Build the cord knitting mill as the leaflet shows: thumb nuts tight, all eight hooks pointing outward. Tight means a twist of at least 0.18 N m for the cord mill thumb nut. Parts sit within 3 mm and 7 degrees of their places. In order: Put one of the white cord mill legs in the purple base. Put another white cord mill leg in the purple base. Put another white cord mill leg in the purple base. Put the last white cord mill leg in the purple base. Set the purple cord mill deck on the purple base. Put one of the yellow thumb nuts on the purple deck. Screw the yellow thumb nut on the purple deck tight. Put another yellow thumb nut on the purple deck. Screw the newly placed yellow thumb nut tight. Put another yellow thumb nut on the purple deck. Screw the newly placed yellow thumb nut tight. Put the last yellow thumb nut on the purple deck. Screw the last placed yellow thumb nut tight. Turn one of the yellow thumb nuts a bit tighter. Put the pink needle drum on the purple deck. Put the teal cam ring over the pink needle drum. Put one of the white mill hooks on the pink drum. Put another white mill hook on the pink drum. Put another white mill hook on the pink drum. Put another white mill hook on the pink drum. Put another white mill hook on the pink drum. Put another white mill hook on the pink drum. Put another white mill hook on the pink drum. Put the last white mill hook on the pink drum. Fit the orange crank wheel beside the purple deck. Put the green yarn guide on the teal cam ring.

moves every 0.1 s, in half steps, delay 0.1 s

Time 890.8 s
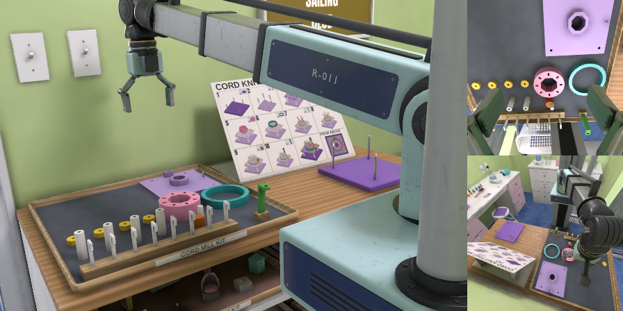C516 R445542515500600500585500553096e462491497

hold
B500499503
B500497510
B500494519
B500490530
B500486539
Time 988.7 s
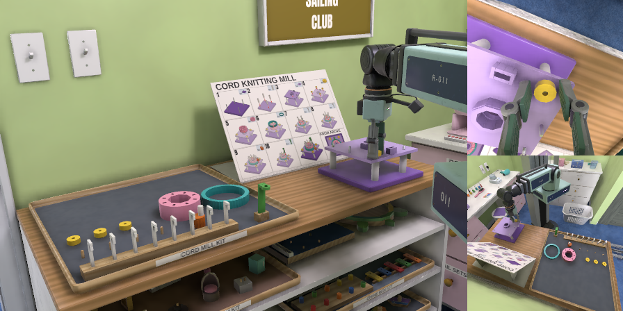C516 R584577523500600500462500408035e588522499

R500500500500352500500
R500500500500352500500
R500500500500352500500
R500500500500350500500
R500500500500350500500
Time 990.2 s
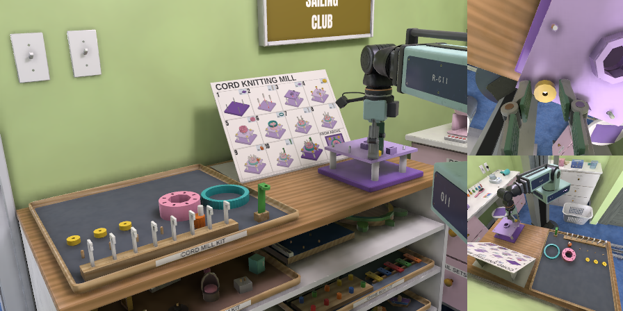C516 R584577523500600500544500590035e588522498

R500500500500352500500
R500500500500352500500
R500500500500350500500
R500500500500350500500
R500500500500350500500
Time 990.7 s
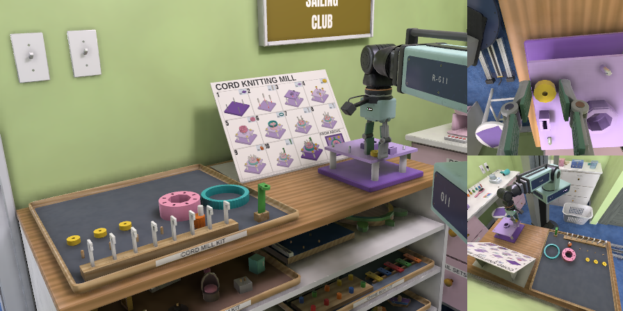C516 R584577523500600500444500583035e588522499

R500500500500352500500
R500500500500376500500
R500500500500422500500
hold
hold
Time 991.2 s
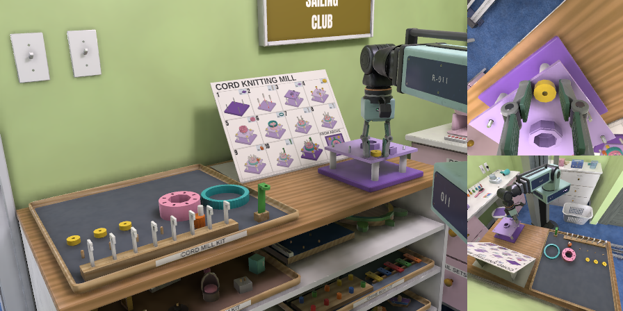C516 R584577523500600500400500503035e588522499

hold
hold
R500500500500500500466
hold
hold
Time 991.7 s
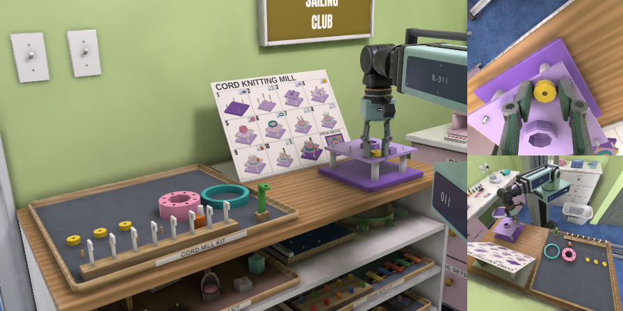C516 R584577523500600500400500499027e588522499

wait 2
R500504500
R500508500500508500500
R500510500500546500500
R500510500500592500500
R500510500500626500500
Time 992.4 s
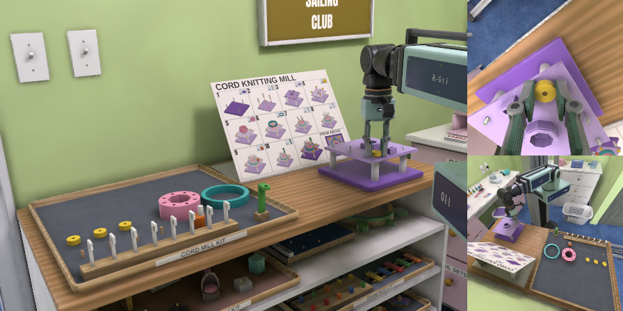C516 R584577523500600500401500511025e588522499

R500508500500642500500
R500508500500648500500
R500508500500648500500
R500508500500648500500
R500508500500648500500
